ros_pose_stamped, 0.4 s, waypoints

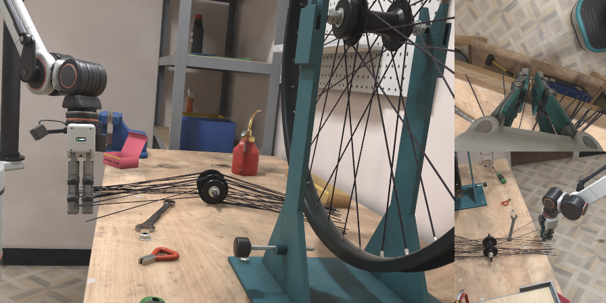R 566 -25 -4, 14 -8 -99, -72 67 -16, 13. Camera 1303 -673 275, -52 84 -15, 84 54 10
pose: {position: {x: 0.5655, y: -0.0252, z: -0.0044}, orientation: {x: -0.400, y: 0.913, z: -0.067, w: 0.049}}
gripper: {position: 0.0130}

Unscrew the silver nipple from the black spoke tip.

pose: {position: {x: 0.5696, y: -0.0276, z: -0.0046}, orientation: {x: -0.446, y: 0.866, z: 0.212, w: -0.075}}
